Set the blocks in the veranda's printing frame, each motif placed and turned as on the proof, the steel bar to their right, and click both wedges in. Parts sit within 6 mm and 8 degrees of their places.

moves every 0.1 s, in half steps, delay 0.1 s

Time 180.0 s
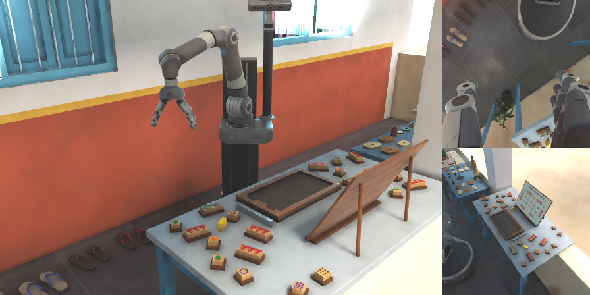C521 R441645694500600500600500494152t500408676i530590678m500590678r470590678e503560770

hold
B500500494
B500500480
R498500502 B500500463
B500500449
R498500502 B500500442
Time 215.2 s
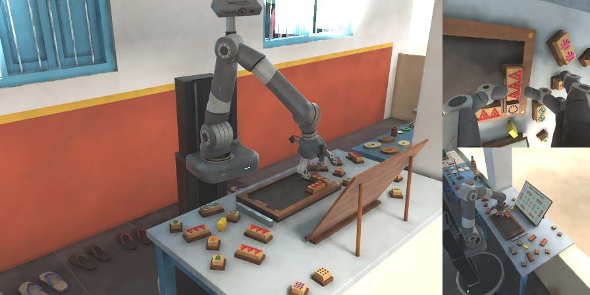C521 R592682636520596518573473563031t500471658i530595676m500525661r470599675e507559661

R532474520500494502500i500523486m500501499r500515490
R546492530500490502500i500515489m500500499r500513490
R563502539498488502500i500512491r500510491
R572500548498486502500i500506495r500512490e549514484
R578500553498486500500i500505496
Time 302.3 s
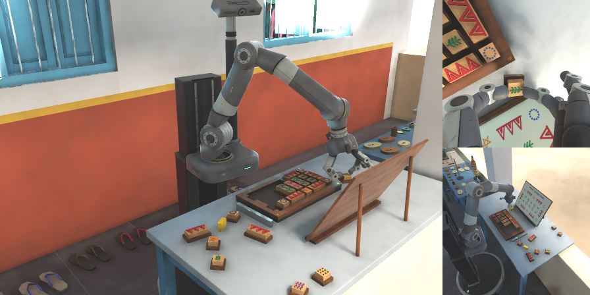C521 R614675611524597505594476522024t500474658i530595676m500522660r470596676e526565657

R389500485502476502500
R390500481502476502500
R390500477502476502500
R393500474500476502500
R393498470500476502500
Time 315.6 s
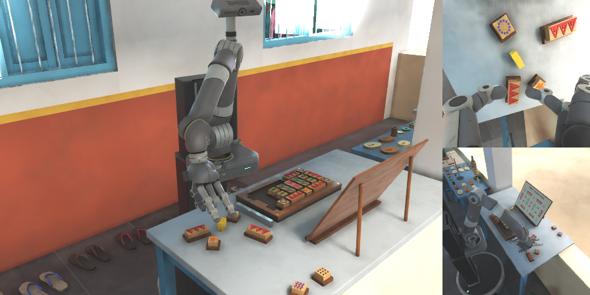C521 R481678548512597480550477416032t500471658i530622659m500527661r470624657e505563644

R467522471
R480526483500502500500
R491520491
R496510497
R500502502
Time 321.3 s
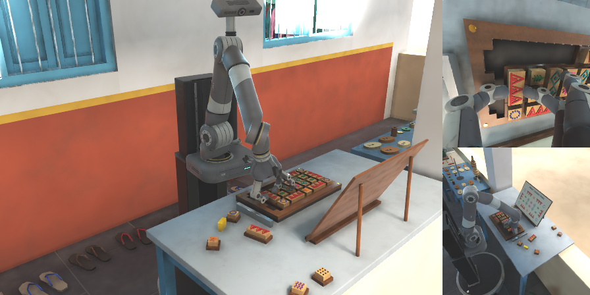C521 R542687593520596518573473563024t500474658i530596676m500522661r470595676e504559655

R500484500t500496500m500505500
R498470500t500497500i500507497r500507497
R493462493500502500500t500499500i500516491m500502499r500517491
R486460482500506500500i500517490r500519489
R472474466500512502500i500514491r500516490
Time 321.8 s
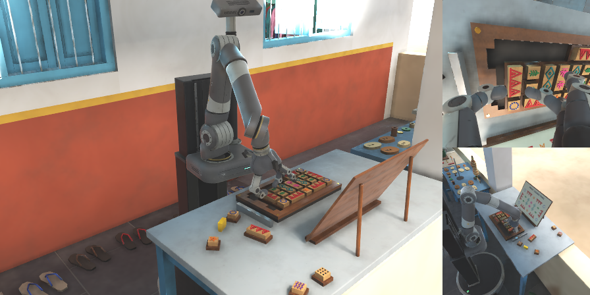C521 R541680592521596517574473562032t500471658i530605671m500527661r470605672e501559658

R460492452500518502500i500512491r500512491
R448502435500522500500i500510492r500510492e522508469
R438500421500528500500i500505495
R431500414500530502500i500505496
R425502409500532502500i500505496r500504496
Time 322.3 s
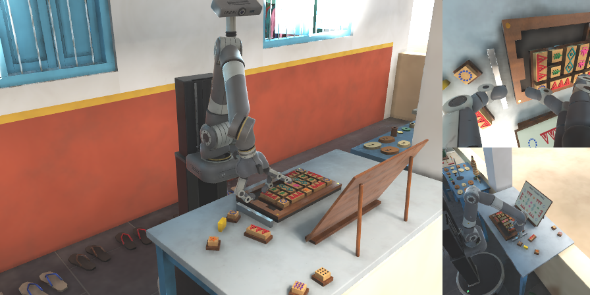C521 R527677575523596513585474545032t500471658i530619662m500527660r470622660e504560652

R424500405498534502500i500503497
R424500405498534502500i500505496
R424500407498534502500r500504496
R426502407498534502500e509534433
R429500412498532502500e507538434
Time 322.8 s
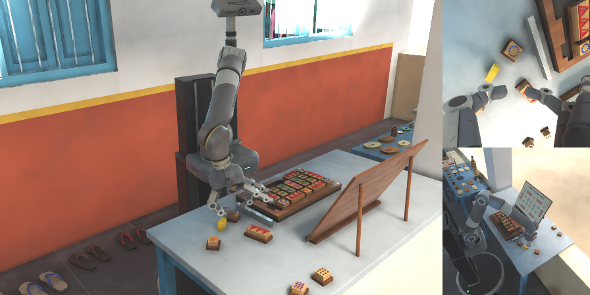C521 R506677549525597505596475515032t500471658i530624657m500527660r470621660e508567634

R434500417498530502500
R445508430498524502500
R457516446498518502500
R473522464498514502500
R485526478496508501500
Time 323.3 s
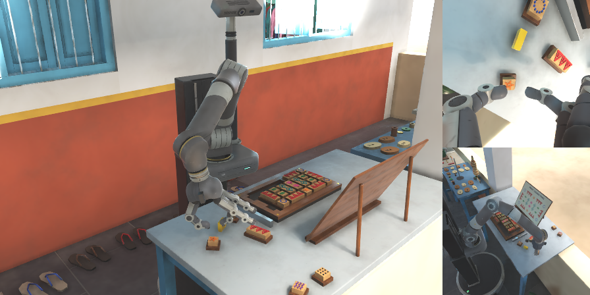C521 R490680529524597499597476492032t500471658i530625657m500527660r470621660e507578617

R493520491
R498510498498502500500
hold
hold
hold
R500520500
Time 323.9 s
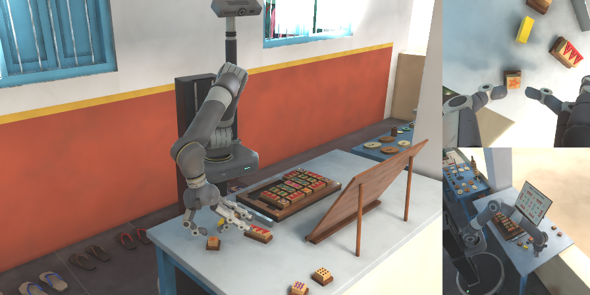C521 R489684527524597497597476490032t500471658i530625657m500527660r470621660e507580614

R500538500
R500534500
R500518502t500504500m500496500r500503497
R500508500t500505500m500495500
Rm500495500
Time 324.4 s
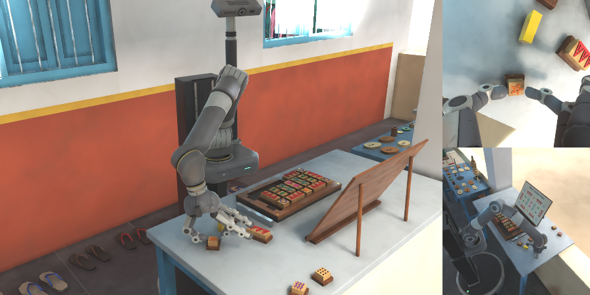C521 R489690527524597497597476490031t500472658i530625657m500526660r470621660e507582612

R500502500t500504500m500499500
Rt500499499m500498499e508504499
R500500500t500501499i500496503m500494498r500502498
R502496500i500494505r500499501
R500484500t500502499i500493506r500498502
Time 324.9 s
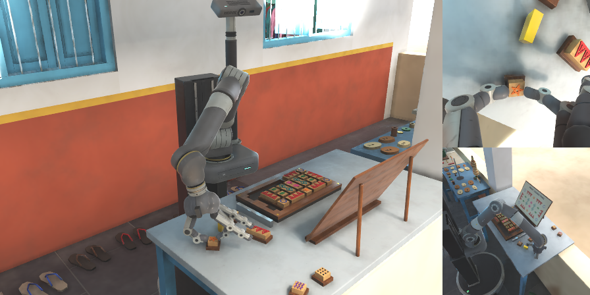C521 R489691527524597497597476490025t500474658i530624658m500523660r470620661e508582612

R500470500t500504498i500492506m500495498r500498502
R500450500i500492506m500494497r500497502
R500438500t500505498i500492506m500493497r500496503
R500446502i500492505m500492497r500496503
R500462500t500506497i500492505m500491496r500498502
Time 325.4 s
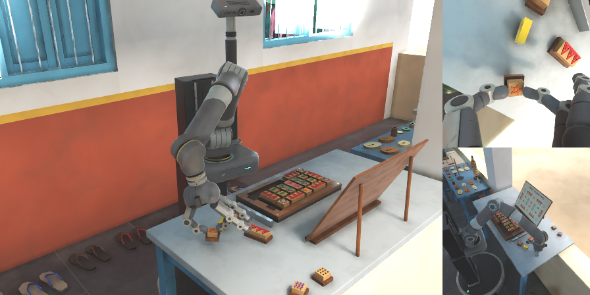C521 R489680527524597497597476490025t500474658i530613667m500522660r470613667e507579615

R500480498i500492505r500498501
Ri500492505r500498501
Ri500493504r500497502
Rr500494503
R498500502 B499500501
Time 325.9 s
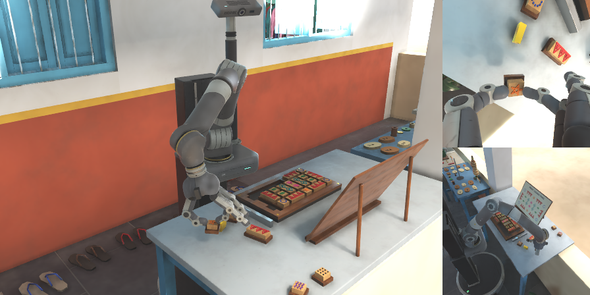C521 R489675527523597497597476490024t500474658i530601674m500522660r470609669e506578617

Ri500498501r500496502 B491500501
Ri500498501r500494503 B479500500
B473500499
B478500499
Ri500499500r500496502 B490500500
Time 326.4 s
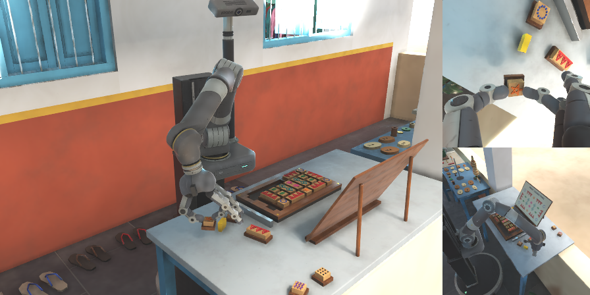C521 R484675534523597497597476490024t500474658i530598675m500522660r470600674e502578623

hold
hold
Ri500498501r500498501
hold
hold
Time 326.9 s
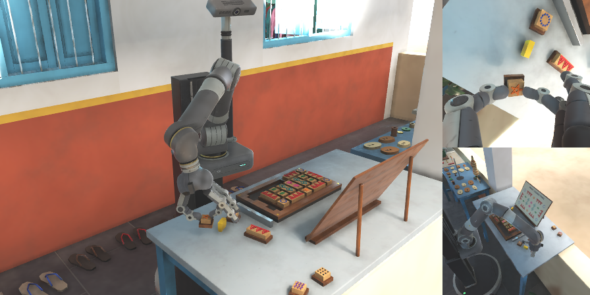C521 R483675536524597497597476490024t500474658i530596676m500522660r470596676e501578626

hold
hold
R505500509500502500500
R514500518500504500500
R526498532500508500500
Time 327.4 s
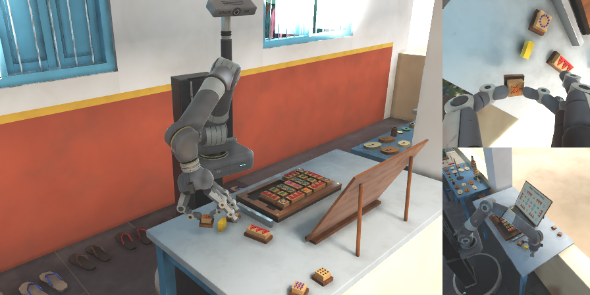C521 R484675537524597497596476489024t500474658i530595677m500522660r470596676e501577626

R536498545500510500500
R548500563500514500500
R557500574500518500500
R564498583500518500500
R565498587502520500500e495462594
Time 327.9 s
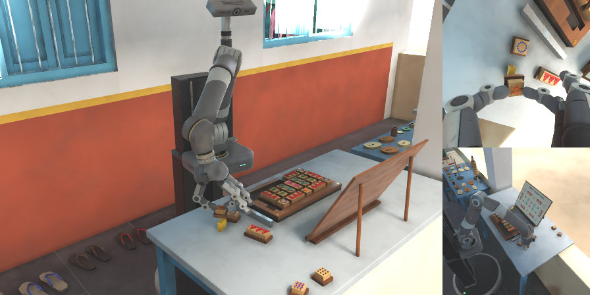C521 R497675553523597493594476476024t500474658i530595677m500522660r470596676e504568642

R567498590502520500500
R571500588502520500500
R569500590502520500500
R567500590502520500500
R569498588502520500500
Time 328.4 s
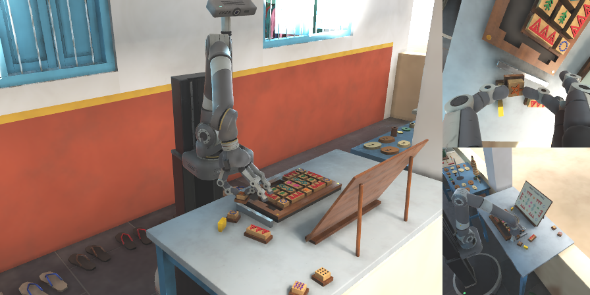C521 R516675578521597489587476458024t500474658i530595677m500522660r470596676e494559668

R569498588502522500500
R567500588502522500500
R567500590500520500500
R569500590500520498500
R569498588502522498500
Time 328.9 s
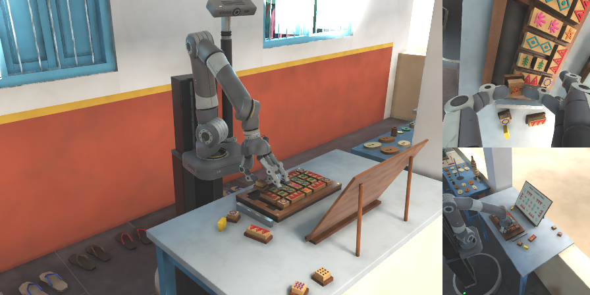C521 R535675602518597484577476441024t500474658i530595677m500522660r470596676e475557682

R566500583502520498500
R560500579502518500500
R550500567502516500500
R540502552502512498500
R526512534502508498500
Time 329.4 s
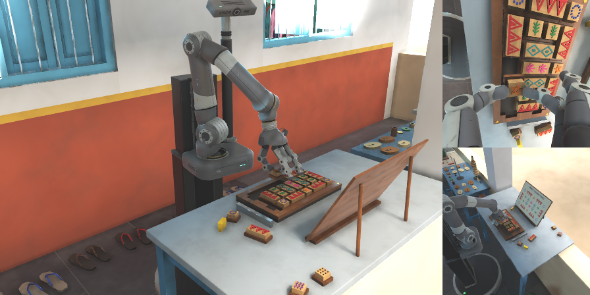C521 R551675623515597482566476429024t500474658i530595677m500522660r470596676e473558687

R515522520502504498500
R509518509
R504508503
hold
hold
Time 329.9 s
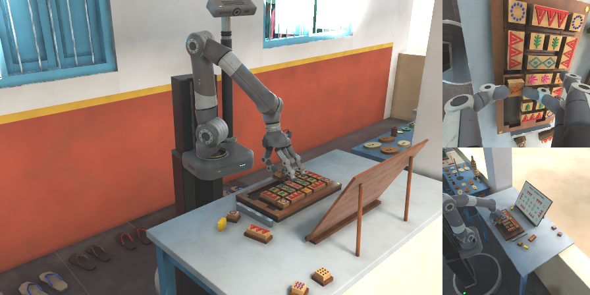C521 R555679627515597482564476427024t500474658i530595677m500522660r470596676e476557686

R500500500
hold
R500502500
R502512498505502505500
R505524495509502509500
R505524495509500509500
R501518496505500505500
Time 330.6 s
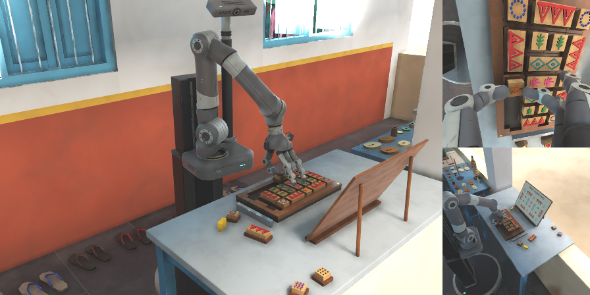C521 R555682627511598486564483425024t500474658i530595677m500522660r470596676e481557684

R503508496
R503504496
R500504500493500495500
R497508504485500488500
R499510506487500488500
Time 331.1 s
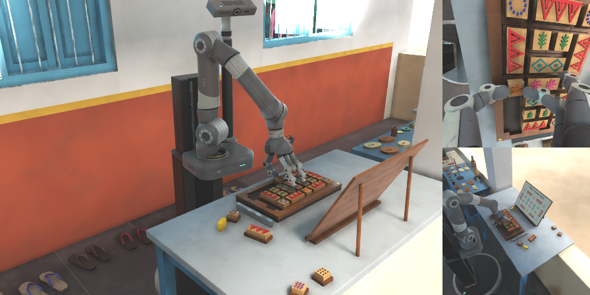C521 R555685626512598484564480426024t500474658i530595677m500522660r470596676e484557682

R501512506493500493500
hold
R500502502
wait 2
R500502500t500503499m500495498
Rt500500501m500499500
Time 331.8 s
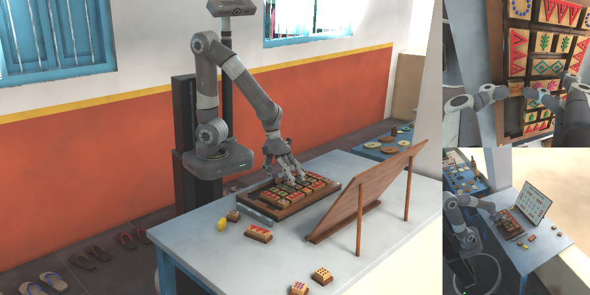C521 R556687627517596480563474427024t500474658i530595677m500522660r470596676e481557684

R500500500t500498500m500502500
R500496500t500497500m500503500
R500484500t500496500m500504500
R498470498t500498500i500510495r500510495
R495460491500504500500i500517491m500502500r500517490
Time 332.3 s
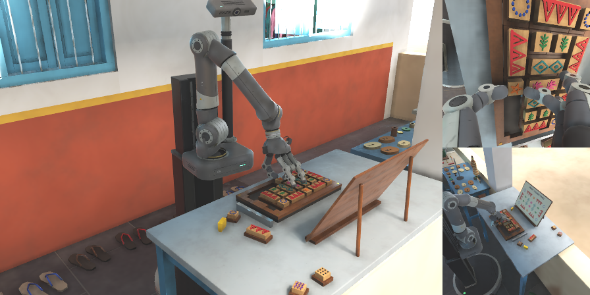C521 R556685627517596480563474427029t500472658i530595677m500524660r470596676e480557684

R492458481500510502500i500521487r500521487
R489474462500516502500i500519487r500519487
R483492443502524500500i500513490r500513490
R476500424502532500500i500509493r500508493
R469502411500540500500i500505496
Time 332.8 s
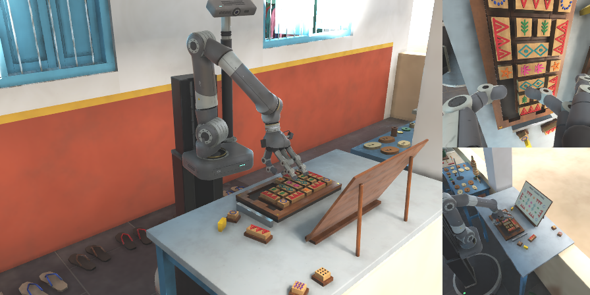C521 R553677619514597478553474419032t500471658i530619662m500526660r470620661e478557685

R467500401500544502500i500503497
R466500393500548502500
R466500391500548500500i500501499r500501499
R464500392498548500500i500504496
R464500392498548500500
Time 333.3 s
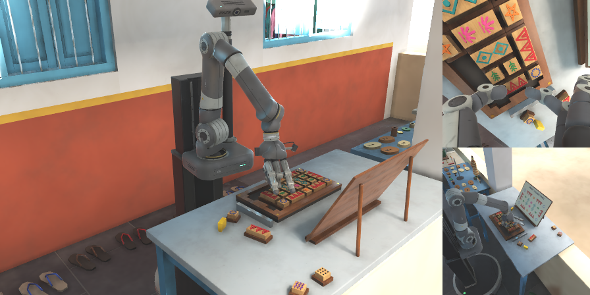C521 R544678591504597476515476404032t500471658i530621660m500526660r470624657e492557675

R466500391498548500500i500504496
R464500390500548502500e563522438
R464500392500546502500i500503498e563528436
R469500399498544500500
R468502405498542500500
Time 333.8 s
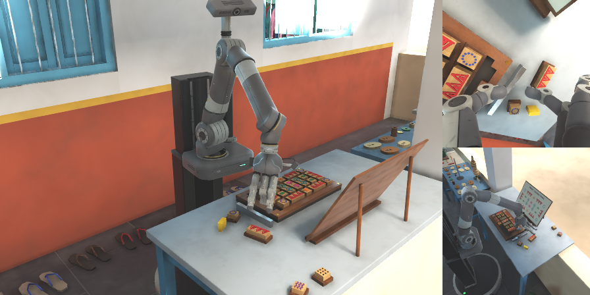C521 R533677561492597478470477407032t500471658i530622659m500526660r470625657e508563658

R472506420498534500500
R480514437498526500500
R485522458498518500500
R491528475498510500500
R498520488498504500500
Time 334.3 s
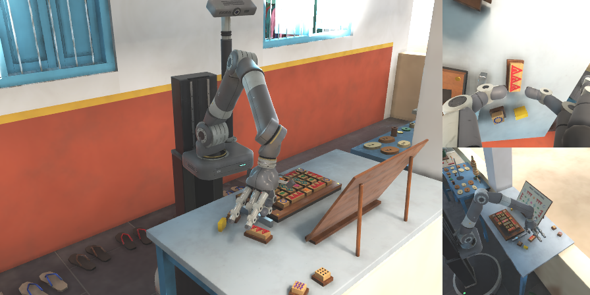C521 R526681541486597482443477421032t500471658i530625657m500526660r470625657e518572642

R499510496
hold
hold
hold
R500520502
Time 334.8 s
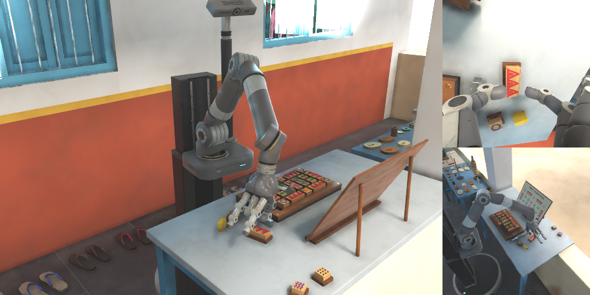C521 R526684539486597481442477422032t500471658i530625657m500526660r470625657e519574640

R500538500
R500534500
R500518500t500504500m500495500
R500508500t500510500
R500504500t500506500m500495500
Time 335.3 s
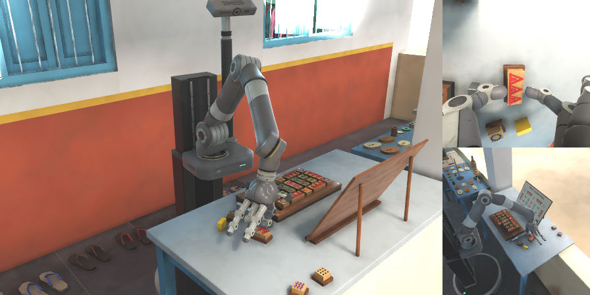C521 R526690540486597481442476422031t500471658i530625657m500526660r470625657e520576638

R500502500t500500499m500499500
Ri500499501m500495497r500499501
R498502500t500500498i500494505m500493496r500495504
R500498500i500493506m500494497r500494505
R500484500t500502499i500492506m500495499r500493506
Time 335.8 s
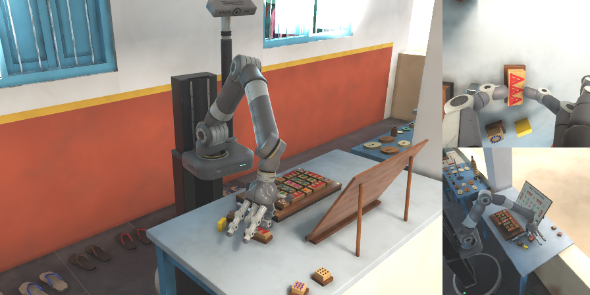C521 R526691539486597481442476422025t500474657i530623658m500522659r470624658e520576638

R500468502t500503499i500492506r500494505
R501450510500496500500t500504499i500492506m500495499r500493505
R505440521500490500500t500505498i500492505m500493497r500492506
R509446540500482500500t500506498i500492505m500492497r500492505
R511458556500472500500i500492505m500491496r500492505
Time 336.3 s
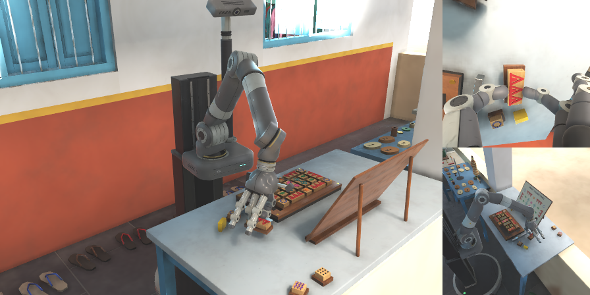C521 R526681542487597480445476420025t500474658i530611667m500522660r470613666e517572643

R516476577500462500500i500492505r500492505
R518492593502454500500i500492505r500492505
R520500604502448500500i500492504r500492505
R522500608502446500500r500493504
R524500610502446500500
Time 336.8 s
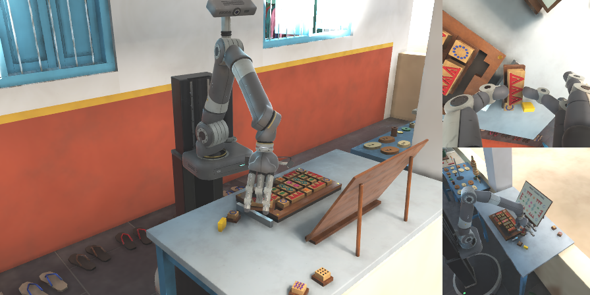C521 R531675564495597476480476405024t500474658i530600674m500522660r470601673e503561662

R522500608502446500500i500497501r500497501
R522500608502446500500
R522500608502446500500
R522500604502448500500r500498501
R520500595502452500500
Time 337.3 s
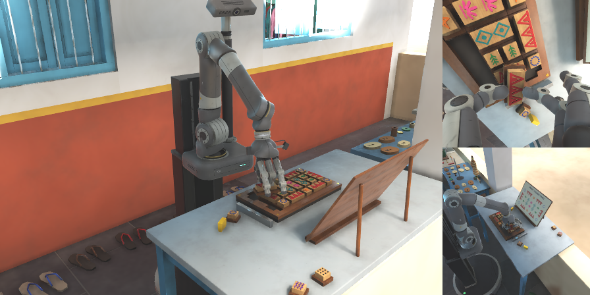C521 R538675595508597477531475408024t500474658i530595676m500522660r470596676e484557680

R517500581504460501500
R514500564504470501500
R511512542502480500500
R505520525502488500500
R503518510502494500500
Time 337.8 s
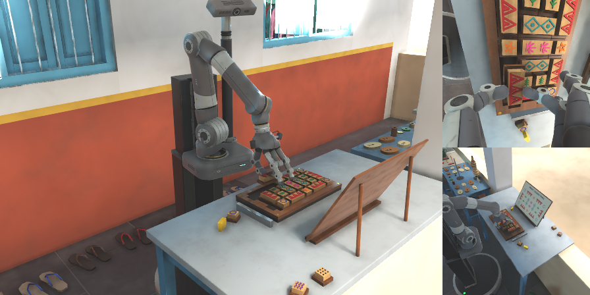C521 R542676615514597481561476424024t500474658i530595676m500522660r470594677e473558689

R501510504502498498500
hold
hold
hold
R503514496505500505500
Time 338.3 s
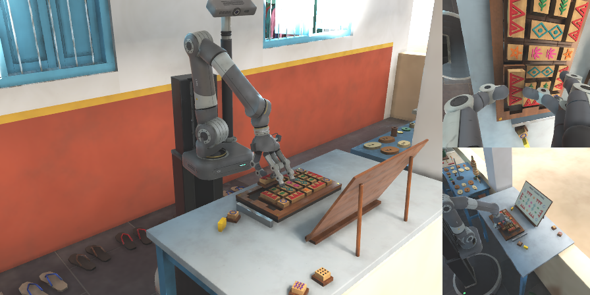C521 R543679617515597482563476426024t500474658i530595676m500522660r470594677e474557688

R503526494509500509500
R505526495509500507500
R502516498505500505500
R500508498
R504504497498500500500
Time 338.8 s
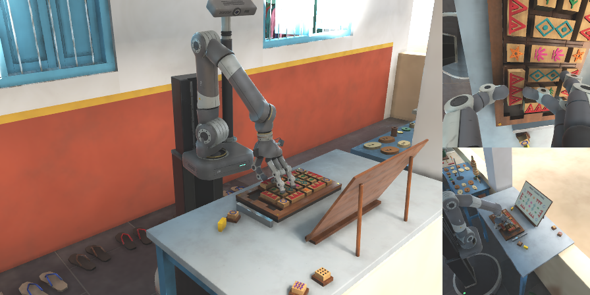C521 R543684616510599488564484425024t500474658i530595676m500522660r470594677e482557682

R500506500493500493500
R497508504487500488500
R497510506487500490500
R499512506493500493500
R501508504497500496500
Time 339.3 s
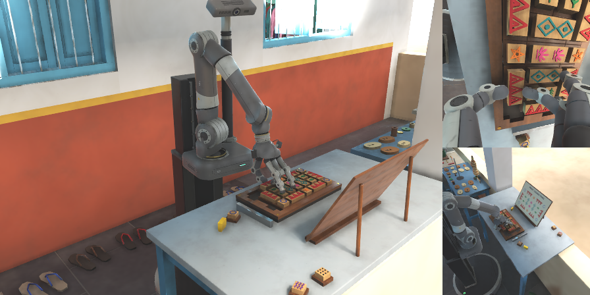C521 R543686616516597481563475426024t500474658i530594676m500521660r470594677e479557685

hold
hold
hold
R500502500t500503499m500495498
Rt500499500m500499500
Rt500498500m500501500
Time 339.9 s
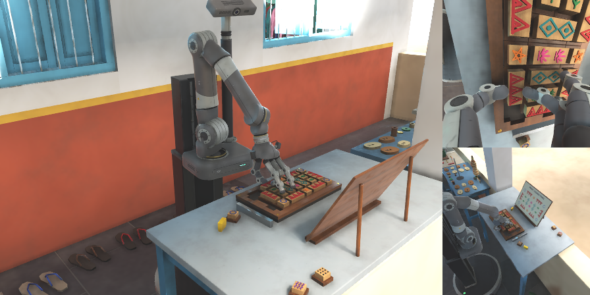C521 R543687617518596479563473427025t500474658i530594676m500522660r470594677e478557685

R500498500t500497500m500503500
R500486500t500496500m500504500
R498470498t500498500i500507497m500505500r500507497
R493458493500498502500i500516491m500503500r500517491
R488456484500496502500i500517491r500523486
R478472471502492500500t500501500i500516490r500520486
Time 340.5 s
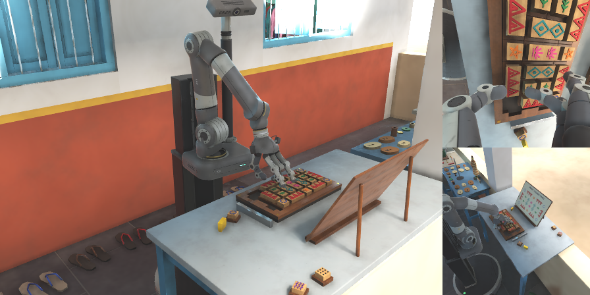C521 R542680616517596479564473428033t500471658i530604671m500527661r470605672e474557688

R467492457502488500500i500514490
R457500442502486502500i500512491r500509493
R447502430502482502500i500509493
R440500421500480500500i500505496r500504497
R436500417500478502500
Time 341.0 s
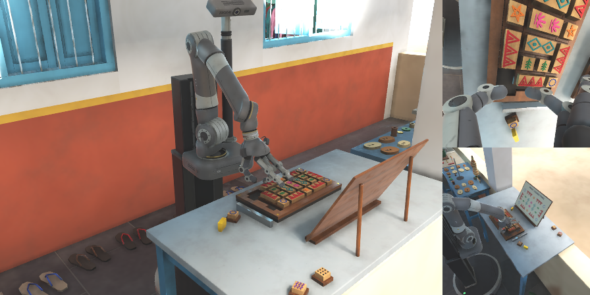C521 R531678601520597484573475437032t500471658i530623658m500527661r470624658e475557685

R436500417500478502500i500501499
R438500417500478502500
R440500421500480502500
R443502428500482502500
R452508439500484502500e560514441
